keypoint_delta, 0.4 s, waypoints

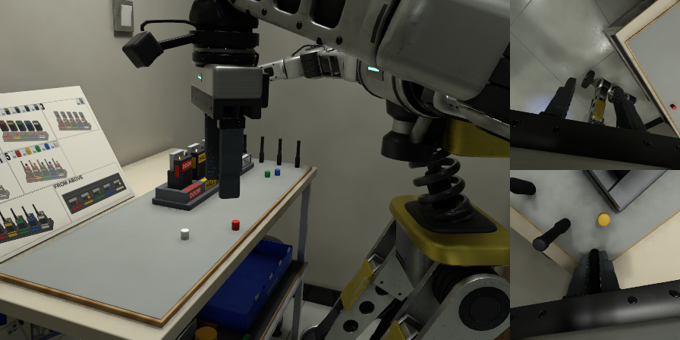R -79 326 1386, 0 100 0, -77 0 -64, 14. L -31 141 447, 0 100 0, -32 0 95, 54. Base. Camera 1180, 1 28 96, 100 -4 0

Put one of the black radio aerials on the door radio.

R477420376483500494515500502 L500500499 B500500500
